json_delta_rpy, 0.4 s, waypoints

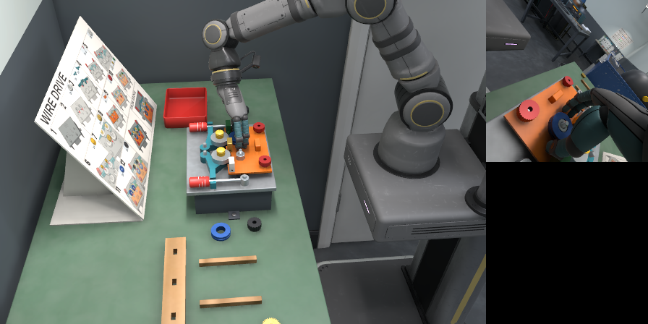R 448 -16 921, 0 0 -100, -14 99 0, 49, tips 13 8 104, 20 70 105, 5 70 105. Base. Camera 507 832 1583, -6 -75 -66, -100 8 0

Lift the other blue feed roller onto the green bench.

{"arm": {"position": {"x": 0.1, "y": 0.0, "z": 0.0}, "grip": 0.43, "thumb": {"thumb_x": 0.0, "thumb_y": 7.8, "thumb_z": 0.1}, "index": {"index_x": 0.0, "index_y": -8.8, "index_z": 0.0}, "middle": {"middle_x": 0.0, "middle_y": -7.7, "middle_z": 0.1}}, "base": {"forward": 0.0, "left": 0.1, "turn_left": 0.0}}
